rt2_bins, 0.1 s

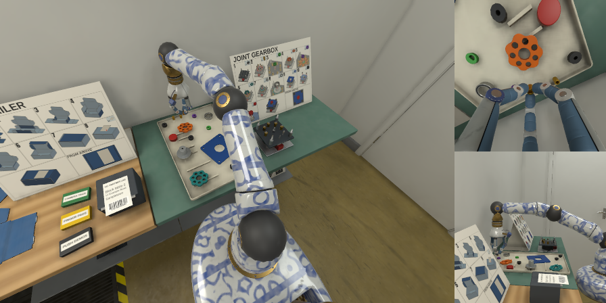R 678 6 63, 0 0 -100, 87 49 0, 8, tips 0 -12 147, 11 6 147, -10 6 147. Base. Camera 7 118 612, 54 -27 -80, -45 -89 0

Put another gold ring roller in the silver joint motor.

0 116 118 133 128 128 124 255 128 128 128 128 128 128 128 128 128 128 128 128
